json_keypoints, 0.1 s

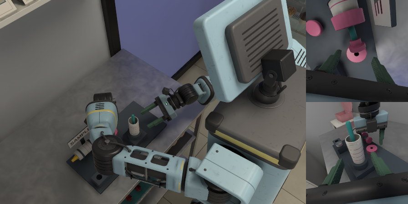R 399 59 138, 48 81 -34, 86 -51 1, 66. L 534 158 61, 0 -1 -100, 82 -57 1, 74. Base. Camera -29 592 1182, 35 -48 -80, -81 -58 -1
{"right": {"points": [341.2, -38.1, 179.3, 361.7, 80.6, 137.7, 435.6, 36.9, 138.2]}, "left": {"points": [533.6, 159.1, 181.3, 572.4, 130.7, 61.6, 494.8, 184.5, 61.0]}, "base": [0.0, 0.0, 0.000]}

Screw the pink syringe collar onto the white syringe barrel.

{"right": {"points": [341.2, -37.9, 178.7, 361.8, 80.8, 137.1, 435.7, 37.0, 137.4]}, "left": {"points": [533.2, 159.5, 161.2, 571.8, 131.2, 41.5, 494.2, 185.1, 41.0]}, "base": [-0.1, -0.2, 0.000]}
